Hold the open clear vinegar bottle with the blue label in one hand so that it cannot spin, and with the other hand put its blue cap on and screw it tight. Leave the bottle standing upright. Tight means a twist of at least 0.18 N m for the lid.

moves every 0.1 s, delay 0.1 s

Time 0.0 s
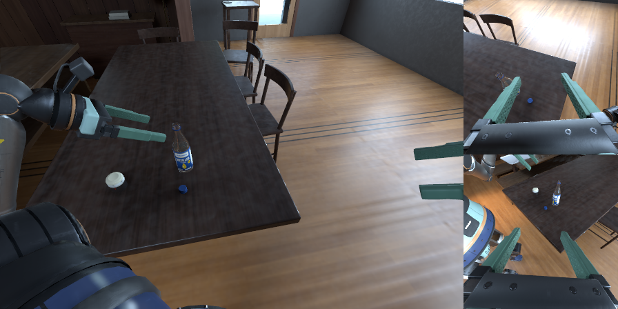C544 R563553298426556537550509586080e615563220 L453570346564559549562498422080e393590277

hold
L498505505500497500500
L496513513499493501500
L494522521499488501500
L491529527499485501500
L490532531499483501500
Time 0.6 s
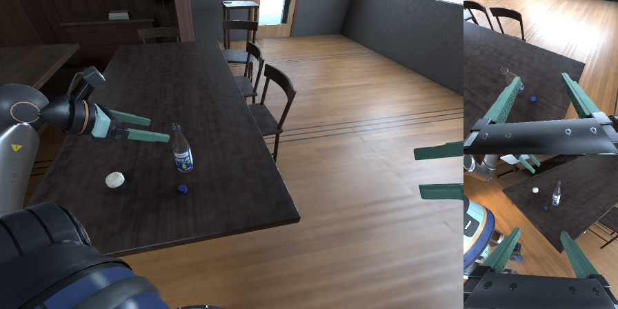C544 R563553298426556537550509586080e615563220 L450578355554561558574498433080e393592274

L489533532499481501500
L489533531499481502500
L489533531499481502500
L490530530499483501500
L490528527499484501500
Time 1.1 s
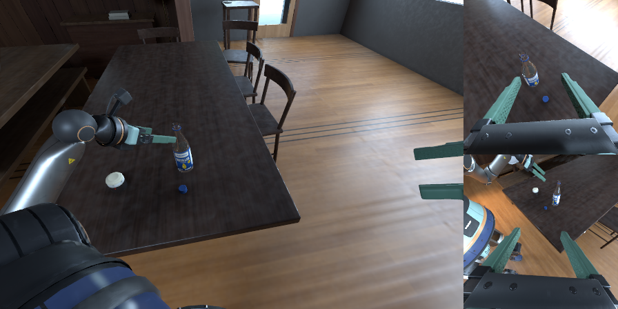C544 R563553298426556537550509586080e615563220 L444596372531564571592499461080e396595275

L492524523500487501500
L494519518500489501500
L496512511500493501500
L498505504500497500500
hold
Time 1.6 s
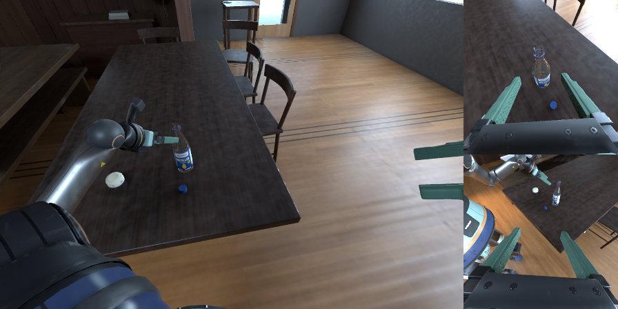C544 R563553298426556537550509586080e615563220 L441605380518564575597500476080e399597278

hold
L500501502499500501473
L503506511497500501500
L506511522494500501500
L509515532492500502500
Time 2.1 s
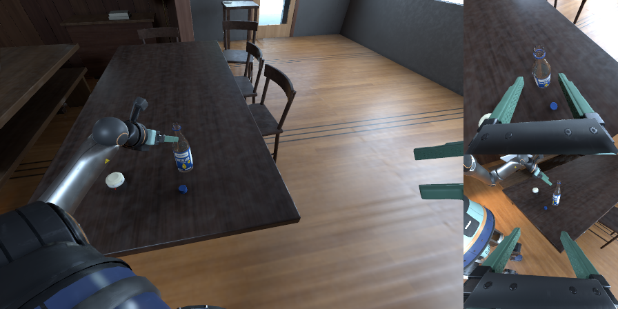C544 R563553298426556537550509586080e615563220 L442607383517567573597500477064e399597281

L511518537492501502500
L509516535495501501500
L508514530497500500500
L507511524499500500500
L506508518
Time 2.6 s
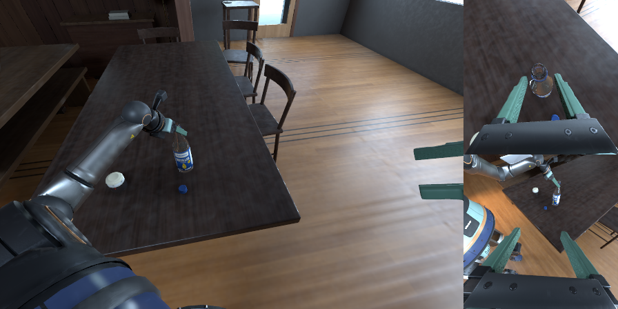C544 R563553298426556537551509586080e615563220 L447615402516575565597500477053e406590302

L503504510
hold
hold
L501500499500500500460
L500500500500500500460
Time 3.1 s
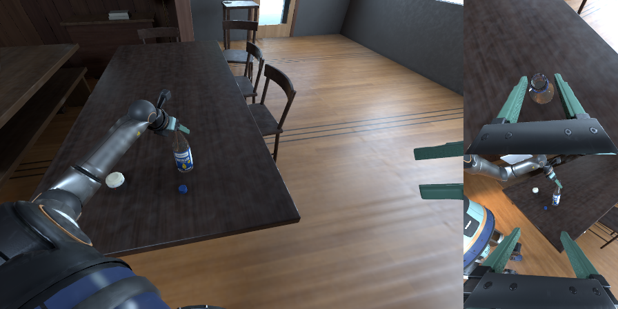C544 R563553298426556537550509586080e615563220 L447616405516574565597500477051e407591304

L500500500500500500460
L500500500500500500460
L500500500500500500467
hold
hold
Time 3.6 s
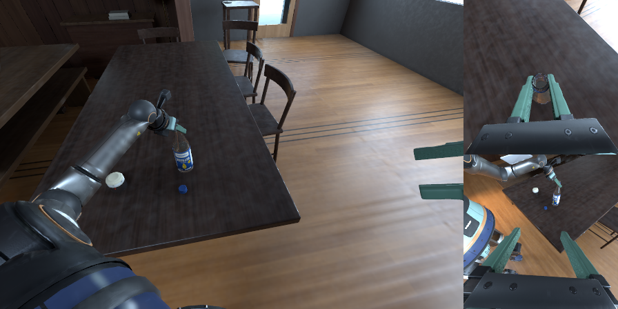C544 R563553298426556537550509586080e615563220 L447616405516574565597500477026e407591304

hold
R494510506501502500500 L501490500
R487522513502505501500 L503480498500501500500
R481533518503507501500 L515471491501505500500
R478538521504509501500 L527471481501509500500
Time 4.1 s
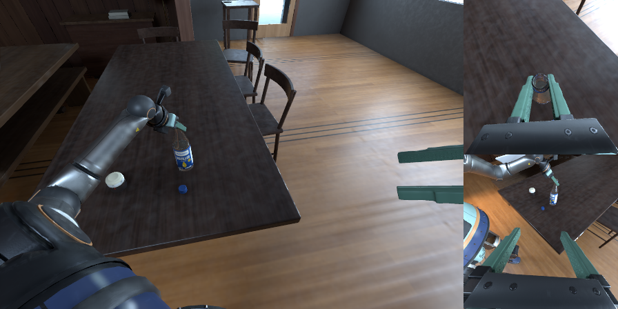C545 R559559302428555542555508583080e614566219 L449612404516575564597500475026e407589304

R476541522505510502500 L538483473501512499500
R476542523505510502500 L544493470501514499500
R476543524504510502500 L547499467500515500500
R476542524504510501500 L546497469501515500500
R476542523505510501500 L546497468501515499500
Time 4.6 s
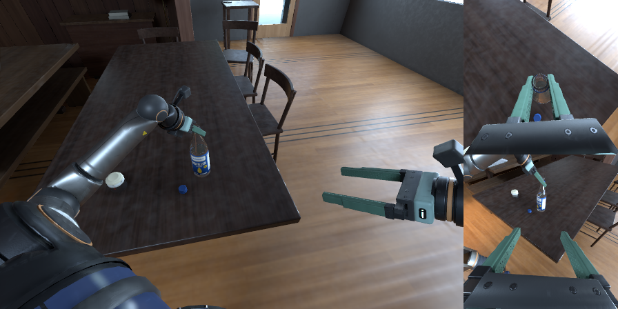C544 R544584316436548560570504571080e607582219 L473607387533575558587501450026e407589305

R476542523505510502500 L546497467500516499500e511509502
R475543523504510502500 L547498466500516499500e514509504
R476542523504510501500 L546498468500515499500
R476543523505510501500 L546498467500515500500
R477542523505510501500 L545497467501515500500
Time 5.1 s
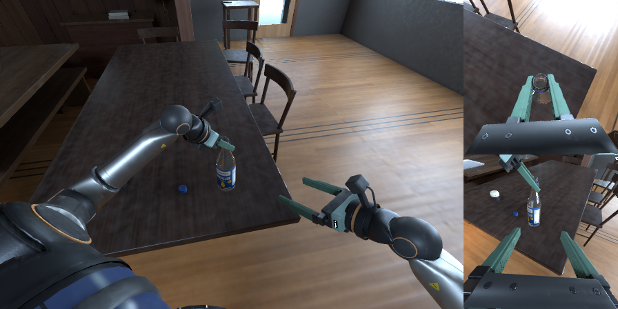C544 R531606329447540574581501558080e593598221 L498608369548575546569500428026e415593307

R479539521504509501500 L543498468501514499500
R481534519503508501500 L538501472500513499500
R484529515502507501500 L528510479500510499500
R489522511502506501500 L515517488500506499500
R494512506 L506519494
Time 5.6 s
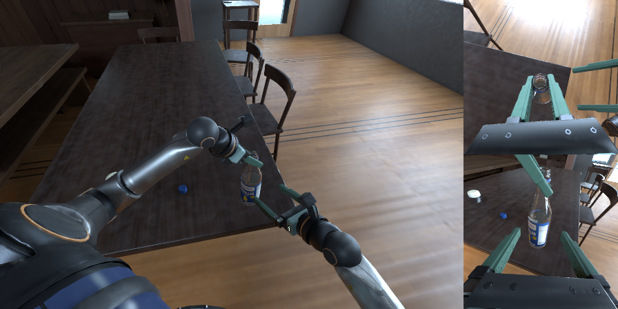C544 R521623339456534583589500546080e575609223 L516612357557574536553500415026e423598308

R498504502 L501513498
L500507499
hold
hold
hold
